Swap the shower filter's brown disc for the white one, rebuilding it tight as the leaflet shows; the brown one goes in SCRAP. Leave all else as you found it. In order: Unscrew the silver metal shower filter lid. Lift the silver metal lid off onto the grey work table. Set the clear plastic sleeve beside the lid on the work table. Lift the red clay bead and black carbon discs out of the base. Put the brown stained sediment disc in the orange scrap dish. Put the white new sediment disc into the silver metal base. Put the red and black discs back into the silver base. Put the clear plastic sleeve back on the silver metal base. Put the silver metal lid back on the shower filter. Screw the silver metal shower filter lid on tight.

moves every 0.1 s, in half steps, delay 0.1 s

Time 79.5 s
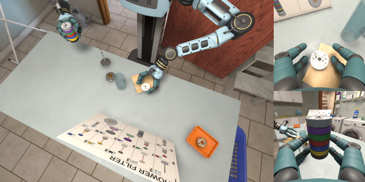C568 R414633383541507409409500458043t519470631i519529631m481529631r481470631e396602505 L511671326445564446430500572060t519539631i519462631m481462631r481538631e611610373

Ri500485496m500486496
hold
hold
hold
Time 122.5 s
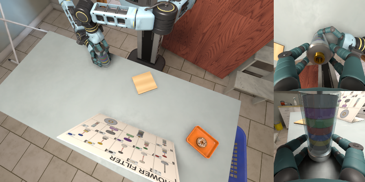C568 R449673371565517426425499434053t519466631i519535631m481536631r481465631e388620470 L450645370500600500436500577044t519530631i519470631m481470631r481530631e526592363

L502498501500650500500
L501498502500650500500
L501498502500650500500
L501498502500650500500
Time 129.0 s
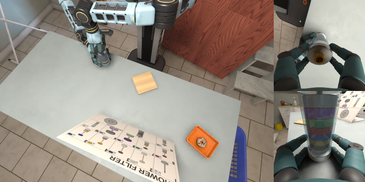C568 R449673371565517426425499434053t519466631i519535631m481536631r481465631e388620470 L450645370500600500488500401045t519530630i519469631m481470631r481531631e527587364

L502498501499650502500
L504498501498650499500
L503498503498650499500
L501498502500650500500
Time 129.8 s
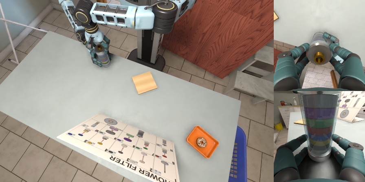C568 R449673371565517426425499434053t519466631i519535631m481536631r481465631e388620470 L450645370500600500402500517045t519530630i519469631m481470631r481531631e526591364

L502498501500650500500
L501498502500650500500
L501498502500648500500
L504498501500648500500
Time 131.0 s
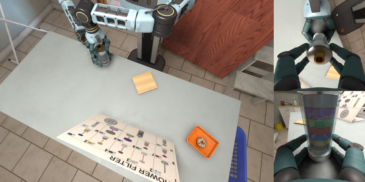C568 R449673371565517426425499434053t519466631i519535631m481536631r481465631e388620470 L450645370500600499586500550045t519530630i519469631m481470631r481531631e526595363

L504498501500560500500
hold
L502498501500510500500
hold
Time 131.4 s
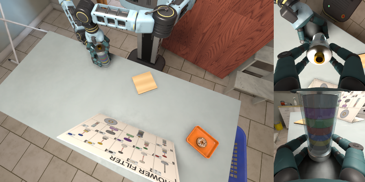C568 R449673371565517426425499434053t519466631i519535631m481536631r481465631e388620470 L450645370500600500600500508045t519530630i519469631m481470631r481531631e527595363

hold
hold
L504498501500496500500t499489498i500518496m500517496r500482496
L504498501500492500500t500496499i500506499m500506499r500494499
L504498501500478500500t500501500i500499500m500499500r500501500
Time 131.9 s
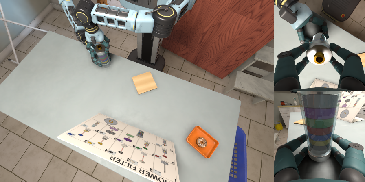C568 R449673371565517426425499434053t519466631i519535631m481536631r481465631e388620470 L450645370500600500600500507045t519530630i519469631m481469631r481531631e526595363

L501498502500460500500t500503500i500497500m500497500r500503500
L501498502500426500500t500505500i500495500m500495500r500505500
L501498502500394500500t500506500i500494500m500494500r500506500
L504498501500370500500
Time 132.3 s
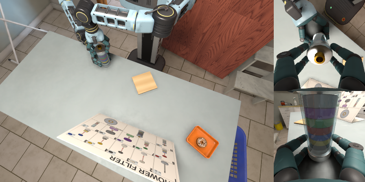C568 R449673371565517426425499433053t519466631i519535631m481536631r481465631e388620470 L450645370500600500597500526051t519534630i519467631m481467631r481534631e526595363

L504498501500360500500t499502501i500497500m500497500r500502500
L504500501499354502500i500499500m500499500
L504500501499352502500
L504498501499352502500
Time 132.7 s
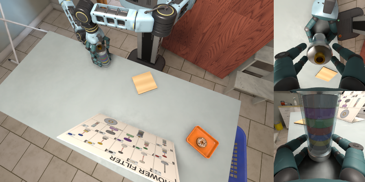C568 R449673371565517426425499433053t519466631i519535631m481536631r481465631e388620470 L450645370500600500555500583060t519538631i519462631m481462631r481538631e526594363

L504498501500352500500
L502498501500352500500e499486504
L502498501500352500500
L501498502499352502500
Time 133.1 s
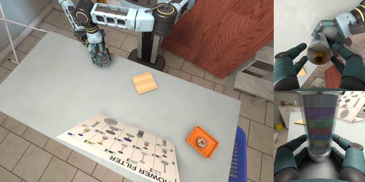C568 R449673371565517426425499433053t519466631i519535631m481536631r481465631e388620470 L450645370500600500478500598059t518538631i519462631m481462631r481538631e526593363

L504498501499352502500
L504498501499352502500
L504500501500352500500
L504500501500352500500
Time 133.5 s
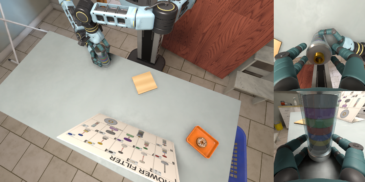C568 R449673371565517426425499433053t519466631i519535631m481536631r481465631e388620469 L450645370500600500415500552059t518538631i519462631m481462631r481538631e527591363

L503500503500352500500
L501498502500352500500
L501498502499352502500
L502498501499352502500
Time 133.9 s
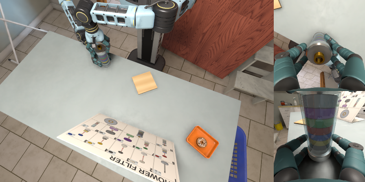C568 R449673371565517426425499433053t519466631i519535631m481536631r481465631e388620470 L450645370500600500403500475059t518538631i519462631m481462631r481538631e526590364

L504498501500352500500
L504498501500354500500
L504498501502352501500
L504500501500352500500
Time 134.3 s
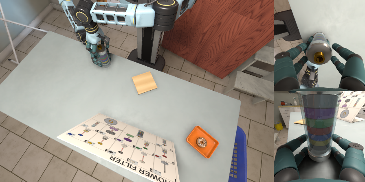C568 R449673371565517426425499433053t519466631i519535631m481536631r481465631e388620470 L450645370500600500451500413059t518538631i519462631m481462631r481538631e526588364

L504500501500352500500
L502498501500352500500
L502498501499352502500
L502498501499352502500
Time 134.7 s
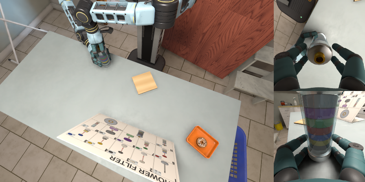C568 R449673371565517426425499433053t519466631i519535631m481536631r481465631e388620470 L450645370500600500529500404059t518538631i519462631m481462631r481538631e526586365

L503498503499360502500
L504498501500398500500
L503498503500440500500
hold
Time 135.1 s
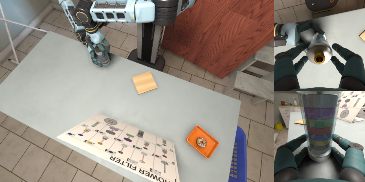C568 R449673371565517426425499433053t519466631i519535631m481536631r481465631e388620470 L450645370500600499586500449059t518538631i519462631m481462631r481538631e526584365

hold
hold
hold
L502500501500512500500t500494500i500506500m500506500r500494500
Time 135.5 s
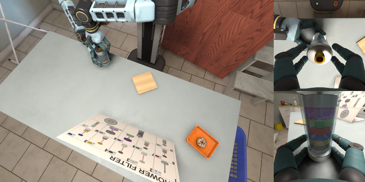C568 R449673371565517426425499433053t519466631i519535631m481536631r481465631e388620470 L450645370500600499591500459059t518538631i519462631m481462631r481538631e526583366

L502500501500528500500t500488500i500512500m500512500r500488500
L504500501500566500500t500488500i500512500m500512500r500488500
L504498501500602500500t500501500i500512500m500508500r500492500
L504500501500630500500t500495498i500508498m500508498r500492498
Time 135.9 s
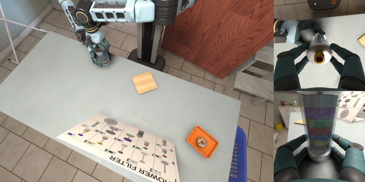C568 R449673371565517426425499434053t519466631i519535631m481536631r481465631e388620470 L450645370500600499585499447049t518532632i519467632m481467632r481532632e526584365

L502500501500642500500t500488497i500517496m500517496r500483496
L502500501500648500500t500481495i500523493m500524493r500475493
L502498501500648500500t500483496i500524493
L504498501500650500500
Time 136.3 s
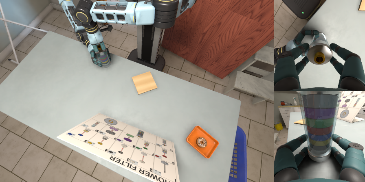C568 R449673371565517426425499434053t519466631i519535631m481536631r481465631e388620470 L450645370500600500529500404047t519532631i519468631m481469631r481532631e527586365

L504498501500650500500
L503498503500650500500
L503498503500650500500
L503498503498650499500
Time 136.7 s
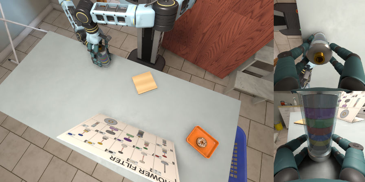C568 R449673371565517426425499434053t519466631i519535631m481536631r481465631e388620470 L450645370500600500450500413046t519531631i519468631m481469631r481531631e527589364

L502498501498650499500
L502498501500650500500
L502498501500650500500
L504498501500650500500
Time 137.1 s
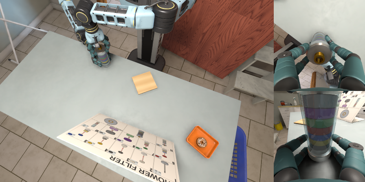C568 R449673371565517426425499434053t519466631i519535631m481536631r481465631e388620470 L450645370500600500403500477046t519531631i519468631m481469631r481531631e526591364

L504498501500650500500
L504498501500650500500
L502498501499650502500
L502498501499650502500
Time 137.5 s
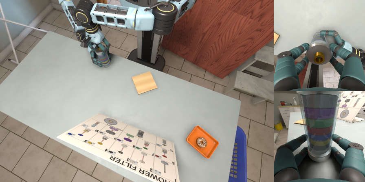C568 R449673371565517426425499434053t519466631i519535631m481536631r481465631e388620470 L450645370500600500416500555046t519531631i519468631m481469631r481531631e526592363

L502498501500650500500
L503498503500650500500
L503498503500650500500
L503498503500650500500
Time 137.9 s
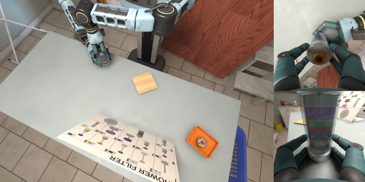C568 R449673371565517426425499434053t519466631i519535631m481536631r481465631e388620470 L450645370500600500482500598046t519531631i519469631m481469631r481531631e526594363

L502498501500650500500
L502498501500650500500
L502498501500650500500
L504498501500650500500
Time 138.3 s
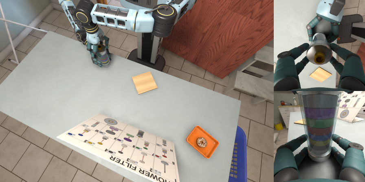C568 R449673371565517426425499434053t519466631i519535631m481536631r481465631e388620470 L450645370500600500560500580046t519531631i519469631m481469631r481531631e526595363

L504498501500644500500
L503498503500606500500
hold
L501498502500526500500
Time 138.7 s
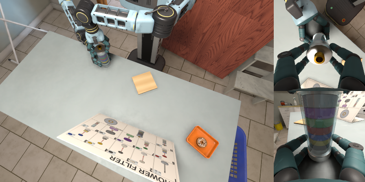C568 R449673371565517426425499434053t519466631i519535631m481536631r481465631e388620470 L450645370500600500599500517046t519531631i519469631m481469631r481531631e526595363

hold
hold
hold
L504498501500496500500t499489498i501518496m501518496r501482496
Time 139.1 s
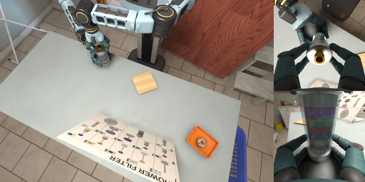C568 R449673371565517426425499434053t519466631i519535631m481536631r481465631e388620470 L450645370500600500600500506046t519531631i519469631m481469631r481531631e526596363

L504498501500492500500t500496499i500506499m500506499r500494499
L504498501500478500500t500501500i500499500m500499500r500501500
L502498501500460500500t500503500i500497500m500497500r500503500
L502498501500426500500t500505500i500495500m500495500r500505500
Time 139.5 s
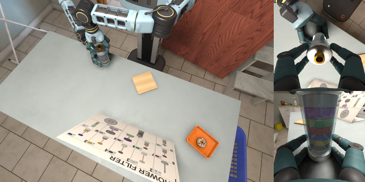C568 R449673371565517426425499433053t519466631i519535631m481536631r481465631e388620470 L450645370500600500599500512050t519533631i519467631m481467631r481533631e526596363

L502498501499394502500t500505500i500495500m500494500r500505500
L504500501499370502500m500496500
L504500501499360502500t500501500i500498500r500502500
L504500501500354500500
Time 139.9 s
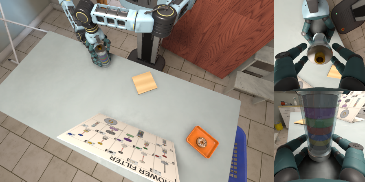C568 R449673371565517426425499433053t519466631i519535631m481536631r481465631e388620470 L450645370500600499578500563059t519538631i519463631m481462631r481537631e526595363

L504498501500352500500
L503498503500352500500
L503498503499352502500e499488502
L503498503499352502500
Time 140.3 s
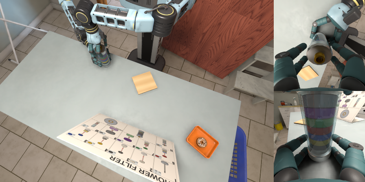C568 R449673371565517426425499433053t519466631i519535631m481536631r481465631e388620470 L450645370501600500509500600059t519538631i519462631m481462631r481538631e526594363

L502498501499352502500
L502498501499352502500
L502500501500352500500
L504498501500352500500
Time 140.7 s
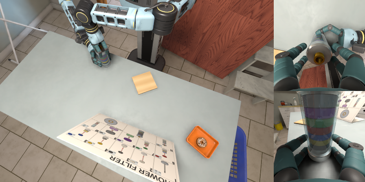C568 R449673371565517426425499433053t519466631i519535631m481536631r481465631e388620470 L450645370500600500434500576059t519538631i519462631m481462631r481538631e526593363

L504498501500352500500
L504498501499352502500
L504500501499352502500
L504500501499352502500
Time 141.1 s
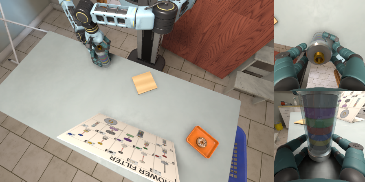C568 R449673371565517426425499433053t519466631i519535631m481536631r481465631e388620470 L450645370500600500400500505059t519538631i519462631m481462631r481538631e526591364

L502498501500352500500
L501498502500352500500
L501498502500352500500
L504500501500352500500
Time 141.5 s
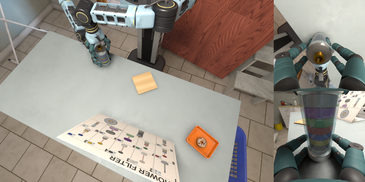C568 R449673371565517426425499433053t519466631i519535631m481536631r481465631e388620470 L450645370500600500427500432059t519538631i519462631m481462631r481538631e527590364

L504498501500352500500
L504498501499352502500
L502498501499352502500
L502500501499352502500e498482506
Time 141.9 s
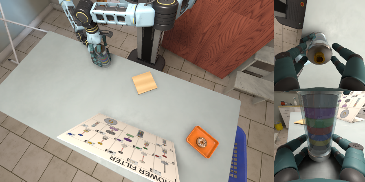C568 R449673371565517426425499433053t519466631i519535631m481536631r481465631e388620470 L450645370500600499499499400059t519538631i519462631m481462631r481538631e526588364

L503498503502352501500
L504498501502352501500
L503498503502360501500
L504498501500396500500
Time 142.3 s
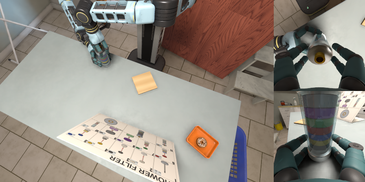C568 R449673371565517426425499433053t519466631i519535631m481536631r481465631e388620470 L450645370500600500571500430059t519538631i519462631m481462631r481538631e526585365

hold
hold
hold
hold
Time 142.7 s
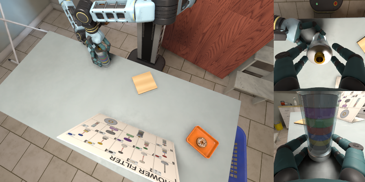C568 R449673371565517426425499433053t519466631i519535631m481536631r481465631e388620470 L450645370500600500591500458059t519538631i519462631m481462631r481538631e526584366

hold
L502500501500510500500t499494501i500506500m500506500r500494500
L502500501500524500500t499488501i500512500m500512500r500488500
L502500501500542500500t500488500m500512500r500488500
L502498501499556502500t500498500m500512500r500488500
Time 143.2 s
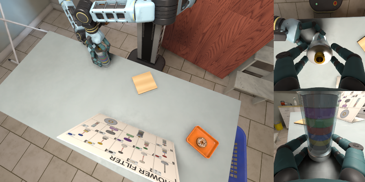C568 R449673371565517426425499433053t519466631i519535631m481536631r481465631e388620470 L450645370500600500589500455051t519533631i519466631m481466631r481534631e526584366

L501498502499566502500t500495498i500508498m500508498r500492498
L501500502500570500500t500489497i500518496m500517496r500484496
L503500503500572500500t500483496i500524493m500523493r500476493
L504498501500572500500t500484496
